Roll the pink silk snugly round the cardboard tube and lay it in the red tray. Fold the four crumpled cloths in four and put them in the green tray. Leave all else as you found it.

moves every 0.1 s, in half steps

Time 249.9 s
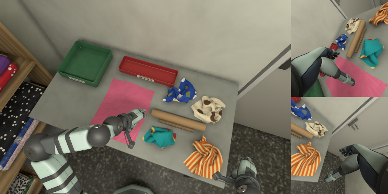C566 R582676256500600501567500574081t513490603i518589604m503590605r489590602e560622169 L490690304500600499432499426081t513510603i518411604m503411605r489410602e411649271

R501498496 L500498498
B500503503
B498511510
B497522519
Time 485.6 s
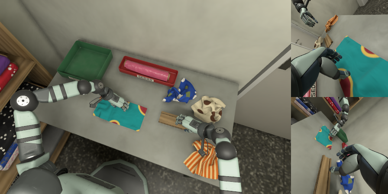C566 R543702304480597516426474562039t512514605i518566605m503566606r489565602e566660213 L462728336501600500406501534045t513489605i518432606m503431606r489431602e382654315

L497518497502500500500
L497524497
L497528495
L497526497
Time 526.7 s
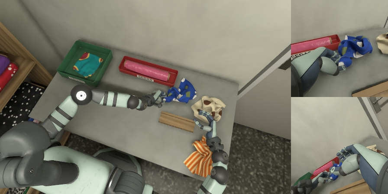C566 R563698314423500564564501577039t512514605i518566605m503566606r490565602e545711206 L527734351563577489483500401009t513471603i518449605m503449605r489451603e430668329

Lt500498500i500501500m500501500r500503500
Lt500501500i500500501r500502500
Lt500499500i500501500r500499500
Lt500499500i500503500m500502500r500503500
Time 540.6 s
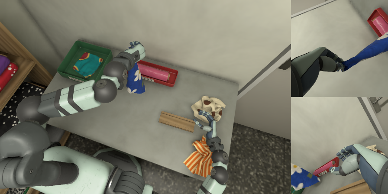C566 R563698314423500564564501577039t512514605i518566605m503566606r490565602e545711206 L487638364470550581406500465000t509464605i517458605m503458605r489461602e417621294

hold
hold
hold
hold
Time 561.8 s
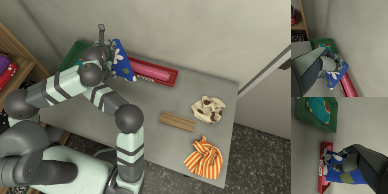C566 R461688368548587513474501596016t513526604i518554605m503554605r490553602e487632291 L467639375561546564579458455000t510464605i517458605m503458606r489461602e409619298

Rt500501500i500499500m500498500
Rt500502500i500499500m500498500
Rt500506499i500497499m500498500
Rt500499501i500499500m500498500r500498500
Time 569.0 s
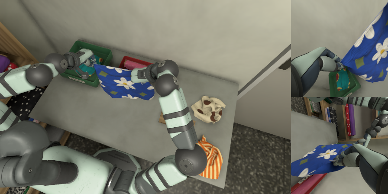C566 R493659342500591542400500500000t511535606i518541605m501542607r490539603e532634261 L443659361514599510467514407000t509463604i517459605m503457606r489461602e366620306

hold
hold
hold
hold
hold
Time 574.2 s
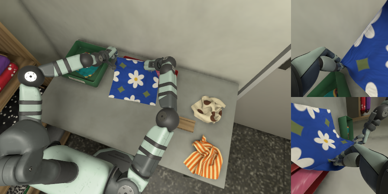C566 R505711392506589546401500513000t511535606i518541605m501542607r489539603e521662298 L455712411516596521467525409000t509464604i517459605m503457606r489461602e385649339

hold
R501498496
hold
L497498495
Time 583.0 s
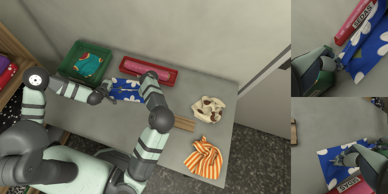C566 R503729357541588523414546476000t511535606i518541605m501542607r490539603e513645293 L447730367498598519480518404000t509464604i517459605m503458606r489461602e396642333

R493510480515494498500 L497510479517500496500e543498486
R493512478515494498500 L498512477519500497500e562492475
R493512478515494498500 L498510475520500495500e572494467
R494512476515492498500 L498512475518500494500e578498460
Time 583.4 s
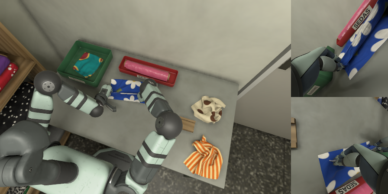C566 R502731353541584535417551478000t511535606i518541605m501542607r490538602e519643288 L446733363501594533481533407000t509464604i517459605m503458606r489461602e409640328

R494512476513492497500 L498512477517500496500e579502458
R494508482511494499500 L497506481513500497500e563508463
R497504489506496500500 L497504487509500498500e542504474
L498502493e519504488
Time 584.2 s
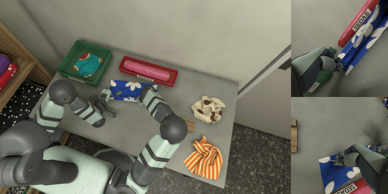C566 R502733350540581542418553478000t511535606i518541605m501542607r490538602e523642285 L446734360503591541482541411000t509464604i517459605m503458606r489461602e424641319

hold
hold
L496500499
hold
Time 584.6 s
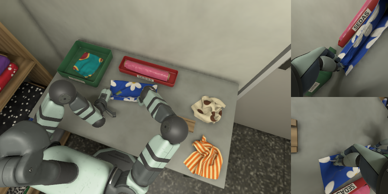C566 R502733350540581543418553478000t511535606i518541605m501542607r490538602e523642284 L446734360503591541482541411000t509464604i517459605m503458606r489461602e424642319

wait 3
R499498498t503521492i498490496m502492496r500501500 Lt505483493i499510495m501505497
R499498496t502515495i499493497m502494497 L497498497t505490496i500506497m501503498r500498500
Rt502504498i500501500m502500498r500505500 L497498495t504500499i500497500m501498499r500493501
R501498496t502504499i501499500m502498499r500502500 L497498495t503500500i499498501m501500500r500496500
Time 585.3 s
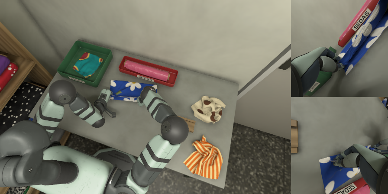C566 R502733350540581543418553478000t511533606i517541605m502543606r490541602e523642284 L446734359503591541482541411000t510465604i519458605m503455605r489457602e424641318

Rt502501498i500505501m502501498r500505500 Lt504503500i499495500m500498499r500495500
R499498496t503504498i500502500m501499499r500502500 L497498497t503503501i499496500
R499498496t503500498i500506500m501503499r500505500 L497498495t503506500i498492499m500494499r500494500
Rt503497498i500510499m501507499r500507500 Lt502509500i499490499m500492501r500492500
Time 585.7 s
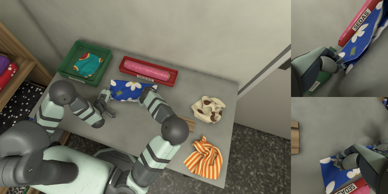C566 R502733349540581543418553478000t512533604i518545606m504545605r490545602e524642283 L445734359503591541482541411005t514469605i517451605m503452604r489452602e424641318

Rt502492498i500511496m501511499r500509500 Lt500507500i500493500m500493501r500492500
Rt501491499i500512498m500508500r500507500 Lt499504500i501497501
Rt499494501i500505501m499504501r500505500
Ri500500502r500502500
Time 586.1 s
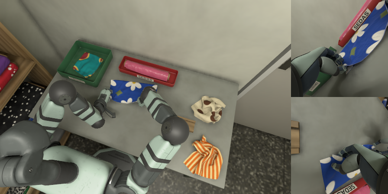C566 R502733349540581543418553478018t513525604i518556604m504554605r490554602e524642283 L445734359503591541482541411016t513475605i518446606m503447605r489446602e424641318

Rt499500501
R499498498
hold
hold
R501496494498500501500t500499500r500501500 L495496495496500501500t499501500m500499500
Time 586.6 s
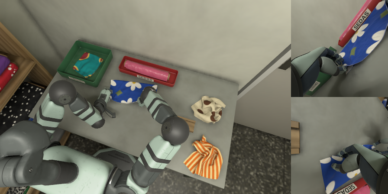C566 R502733349540581543418552478016t513525604i518554605m503554605r490554602e524642283 L445734359502591541482541410016t513475605i518446606m503447605r489446602e424641318

R505494487493502502500t500498500i500501500m500502500r500502500 L492494492492500500500i500499500
R507490481491504504500 L488490489489500501500t500502500m500498500r500499500
R508488475490506508500t500498500i500502500m500502500r500502500 L487488486485502502500t500501500m500499500
R508486475489508510500 L487486486485504500500t500502500i500498500m500498500r500498500
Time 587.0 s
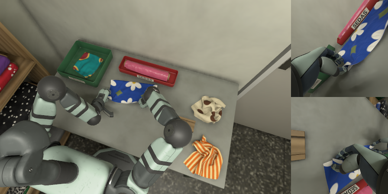C566 R504731344538586536415547477020t513523604i518555605m503556605r490556602e526641281 L443732356502595532480532407019t513476605i518445606m503445606r489445602e416637320

R507484479489510510500t500498500i500502500m500502500r500502500 L488484489488504499500t500501500i500499500m500499500
R506482485489512512500 L490482491488504499500t500502500i500498500m500498500r500498500
R505480487489512512500t500498500i500502500m500502500r500502500 L489480493488504499500t500501500i500499500m500499500
R505478487491512512500r500501500 L489478495490504499500t500502500i500498500m500498500r500498500
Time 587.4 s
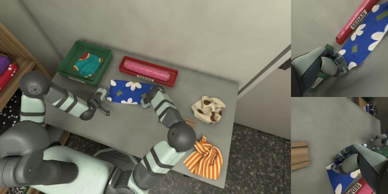C566 R506727341532591525409537481024t512521604i518557605m503558605r490558602e528641278 L441728354503597523478523405022t512478605i518443606m503443606r489443602e404631321

R505478487491512512500i500502500m500501500r500501500 L491480496490506499500t500501500i500499500m500499500r501499500
R505480489491514510500m500501500r500501500 L493480496490506499500t500502500i500498500m500498500r501498500
R504480493491514510500t500498500m500501500 L494480499492504500500t500501500i500499500m500499500r500499500
R505480495491514510500m500501500r500501500 L496480501494504500500t500502500i500498500m500498500r500498500
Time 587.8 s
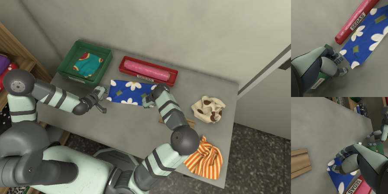C566 R507723339526595516405528489027t512520604i518559605m503559605r490559602e531641275 L440724354504599516474516405026t512479605i518441606m503441606r490441602e392629322

R505478495493516511500i500501500m500502500r500502500 L497480503496504501500t500501500i500499500m500500499r500499500
R505478497495516511500m500501500 L497480503496504499500t500502500i500498500m500499500r500499500
R504478499495516511500t500499500i500502500m500501500 L498482501496504501500i500499500
R504478499494516509500m500501500 L497482503498504501500t501502500i500499500m500498500r500499500
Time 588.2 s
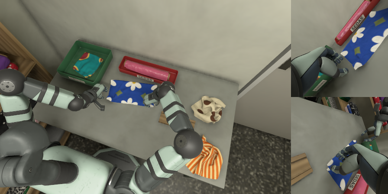C566 R508719338521597509402521498029t512519604i518560605m503560605r490561602e534642273 L440720354504599513471513405028t512481605i518440606m503440605r490440602e385627321

R504478499494514509500t500498500i500502500r500501500 L499480506498504501500m500499500
R502478499493514511500m500501500 L499480504496504501500t500502500i500499500m500498500r500498500
R503478497493516511500m500501500r500501500 L499482504t500501500m500499500r500499500
R505480497496514509500m500501500r500501500 L497482503498502501500t500501500i500498500m500498500r500499500
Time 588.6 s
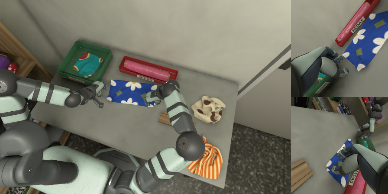C566 R509714338514599502401513509032t512517604i518562605m503562605r490562602e535643271 L440716356504599510468511406031t513483605i518439606m503439605r490438602e380627320

R505482497496512507500t500499500m500501500 L498484501496504501500i500499500m500499500
R502484499497510505500 L498488501t500501500r500499500
R500490500497508503500 L498492501
hold
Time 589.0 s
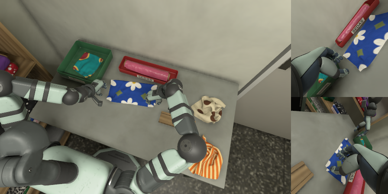C566 R510711338509600498402509517033t512516604i518562605m503562605r489563602e537644270 L439714356503600508466509406033t513483605i518438606m503438605r490437602e377626320

R499498498500500502500
hold
hold
L506500500500508500500t500501500i500499500m500499500
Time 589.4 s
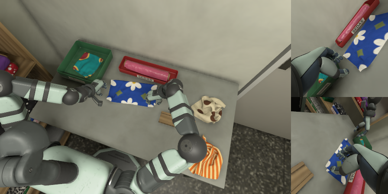C566 R510711338508600498402508516033t512516604i518562605m503563605r489563602e537644270 L440714356503600508466509407033t513484605i518438606m503438605r490437602e377626320

L514502503500516502500r500499500
L519504507500524502500t500501500
L525506506500530500500t500501500r500499500
L529506507500534500500t500502500i500499500m500499500r500499500
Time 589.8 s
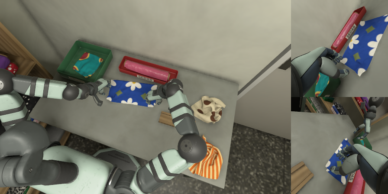C566 R510711338508600498402508516033t512516604i518562605m503563605r489563602e537644270 L444715358504600507450508414035t512484605i518437606m503437605r490436602e374630323

L529508507500534502500t500501500
L529506507500534502500t500502500i500498500m500498500r500499500e489530528
L531506508498534501500t500501500m500499500r500499500
L529506507498534500500t500501500m500499500r500498500
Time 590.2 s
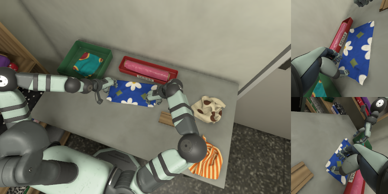C566 R510711338508600498402508516033t512516604i518562605m503563605r489563602e537644270 L452717360504600504427506432039t512486605i518435606m503435605r489435602e372635328

L529506507500534500500
L529508507500534502500t500502500i500499500m500499500
L531508508500534502500t500501500
L529510507500534502500t500502500i500498500m500498500r500499500
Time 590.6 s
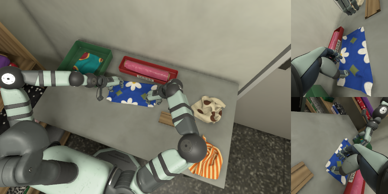C566 R510711338508600498402508516033t512516604i518562605m503563605r489563602e537644270 L458718362504600503413505451040t512487605i518434606m503434605r489434602e373640332

L530514506500534502500m500499500
L529518507500534502500m500499500r500499500
L529520507500534502500m500499500r500499500
L530520506500532502500r500499500
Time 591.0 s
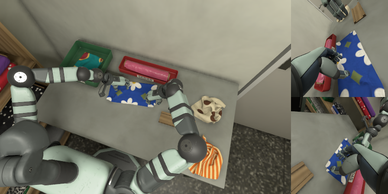C566 R510711338508600498402508516033t512516604i518562605m503563605r489563602e537644270 L466723364503600501402503478043t512488605i518433606m503433605r489433602e379644336

L530520506500532502500t500501500i500499500r500499500
L529522507500534502500r500499500
L529522507500534502500m500499500r500499500
L527520507500530500500
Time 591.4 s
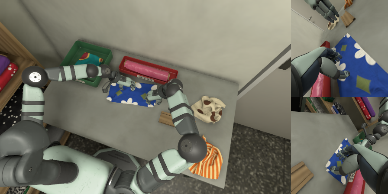C566 R510711338508600498402508516033t512516604i518562605m503563605r489563602e537644270 L473728366502600500400502504044t512489605i518432606m503432605r489432602e388650339

L524516504502526500500
L518512503501520502500
L512508503500514502500
hold
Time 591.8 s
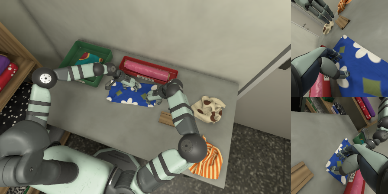C566 R510711338508600498402508516033t512516604i518562605m503563605r489563602e537644270 L477730367500600500402500518045t512489605i518432606m503432605r489431602e395654340

L499500498500502498500
hold
hold
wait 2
L500500498
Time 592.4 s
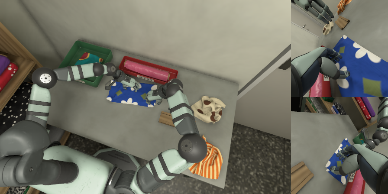C566 R510711338508600498402508516033t512516604i518562605m503563605r489563602e537644270 L477730367501600500402501518045t512489605i518432606m503432605r489431602e395654341

L502504499
L502508499
L502510499500498500500
L503510497
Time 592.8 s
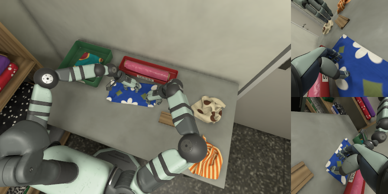C566 R510711338508600498402508516033t512516604i518562605m503563605r489563602e537644270 L478733367501600500402501517045t512489605i518432606m503432605r489431602e396655341

L503508497
L500508498
L500510498
L500510498
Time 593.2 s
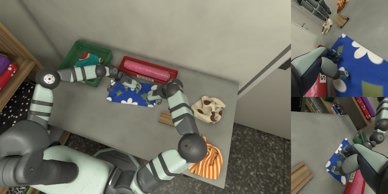C566 R510711338508600498402508516033t512516604i518562605m503563605r489563602e537644270 L478735366501600500402501517045t512489605i518432606m503432605r489431602e397656341

L500510498500498500500
L499510498
L497508497
L499504498
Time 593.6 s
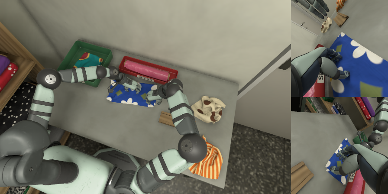C566 R510711338508600498402508516033t512516604i518562605m503563605r489563602e537644270 L478737366501600500401501516045t512489605i518432606m503432605r489431602e398658342

hold
Lt501501500
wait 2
L497502497
L497506497
L498508500
hold
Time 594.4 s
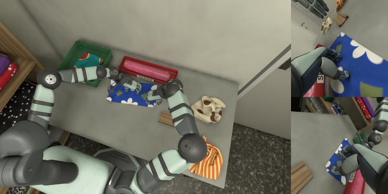C566 R510711338508600498402508516033t512516604i518562605m503563605r489563602e537644270 L479737366501600500401501516045t512490604i518432606m503432605r489431602e398658342

Li499499499m501500500
L496508499
hold
Lm500499500
L497508497
hold
Lt500498500i501502500m500501500r500501500
Lt500494500i500503501r500505500
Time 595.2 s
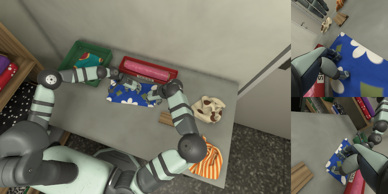C566 R510711338508600498402508516033t512516604i518562605m503563605r489563602e537644270 L479737366501600500401501516045t513490604i518432605m504432605r489432602e398658342

Lt501489499i500506500m500503500r500506500
Lt501484498i500508499m500504499
L496506499498502500500t501485498i500508499m500505499r500503500
Lt501488498i500507499m500505499r500504500
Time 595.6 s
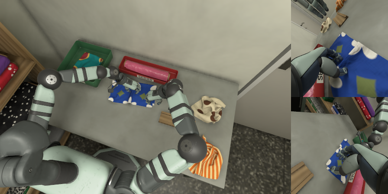C566 R510711338508600498402508516033t512516604i518562605m503563605r489563602e537644270 L479737366501600500401501517026t513476603i517440604m504437604r489438602e398658342

L497506497t501492499i500506500m500505500r500505500
L497506497t500495499i500506499m500505500r500505500
Lt500496499m500504500r500504500
L496506499500500500500t500498500i500504500m500504500r500504500
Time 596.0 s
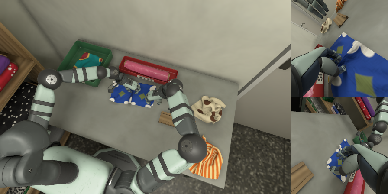C566 R510711338508600498402508516033t512516604i518562605m503563605r489563602e537644270 L479738366501600500402501517015t514470602i517445604m504442604r489443602e398658342

L496508499t500498500i500503500r500503500
Li500503500r500503500
L494508500t500496499i500504499m500503500r500503500
Lt500495499i500505499
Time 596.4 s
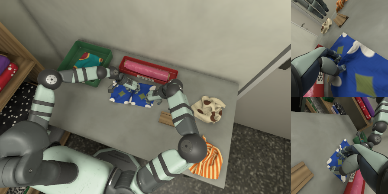C566 R510711338508600498402508516033t512516604i518562605m503563605r489563602e537644270 L479738366502600500402502517011t514469602i517447604m504445604r489448602e398659342

Lm500503500
Lt500498500i500502500r500501500
Lt500500501r500502500
Lt499502501i500499501m500501501
Lt499503501
Lt499505501i500498501r500501500
Lt499503501i500499501r500501500
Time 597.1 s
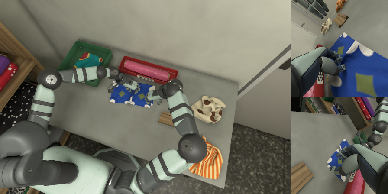C566 R510711338508600498402508516033t512516604i518562605m503563605r489563602e537644270 L479738366502600500402502517008t513469603i517449604m504447604r489450602e398659342

L494508499498500500500t500499500i500501500m500502500
L494506499t500495499i500503500r500501500
Lt501490497i500506498m500504499
L494504499500498500500t501490496m500504499r500501500
